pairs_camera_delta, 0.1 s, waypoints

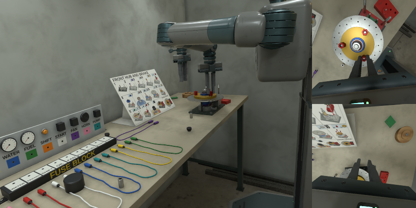R 184 -164 1469, 9 97 24, 72 -23 65, 28. L 320 -73 1279, 9 97 24, 99 -11 7, 18. Base. Camera 394, -9 -97 -24

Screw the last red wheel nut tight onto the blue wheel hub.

R: position x=+0 y=+0 z=-1 rotation rx=-0.1 ry=-0.7 rz=-0.2 | L: position x=+0 y=-1 z=+0 rotation rx=+3.5 ry=+38.5 rz=+10.0 grip=-18 | base forward=+0 left=+0 turn_left=+0.0
